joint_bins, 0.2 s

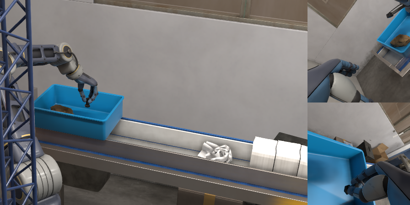R joints -59 47 -71 87 18 49 47, 762 -51 189, 0 -1 -100, 65 -76 1, 4, tips 14 30 104, 17 47 106, 3 46 105, -11 40 102. L joints 28 -5 -6 97 23 58 -42, 578 310 378, 0 0 -100, -100 0 0, 81, tips 13 10 103, 18 -89 104, 3 -89 105, -11 -90 102. Torso joints 346. Camera -878 -747 960, 89 24 -40, 28 -96 6

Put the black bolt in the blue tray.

124 139 134 131 133 121 137 0 128 128 128 128 128 128 128 128 128 128 128 128 128 128 128 128 128 128 128 255 128 128 128 128 128 128 128 128 128 128 128 128 128
